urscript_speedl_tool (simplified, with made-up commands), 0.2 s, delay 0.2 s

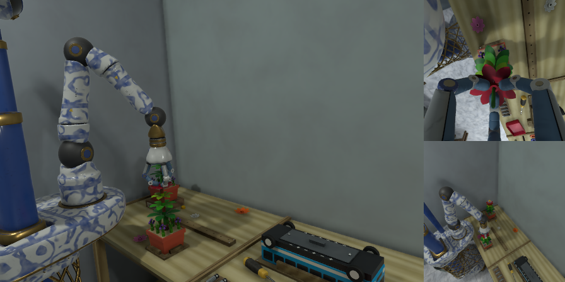R -205 351 1060, 0 100 -1, 100 0 -2, 18, tips 0 -17 132, 15 9 132, -15 8 132. Base. Camera 599, -1 18 98, 100 6 0

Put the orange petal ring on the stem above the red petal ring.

speedl(in_tool([0.007, 0.008, -0.103, 0.00, 0.00, 0.00]), a=5)
rq_move(221)
set_thumb([0.000, 0.000, 0.000])
set_index([0.000, 0.000, 0.000])
set_middle([0.000, 0.000, 0.000])
set_base([0.000, 0.000, 0.00])
